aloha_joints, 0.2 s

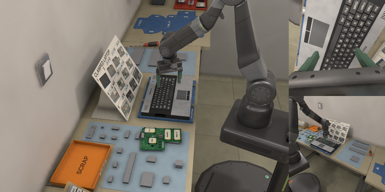R joints -12 30 101 0 49 57, 476 20 896, 0 0 -100, 72 70 0, 95. Torso joints 416. Base. Camera -28 1139 1744, 40 -69 -60, -87 -48 -2
[-0.204, 0.525, 1.760, -0.001, 0.859, 1.003, 0.86, 0.416, 0.000, 0.000, 0.000]

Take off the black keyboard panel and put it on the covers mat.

[-0.213, 0.554, 1.749, 0.000, 0.841, 1.160, 0.86, 0.416, 0.000, 0.000, 0.000]
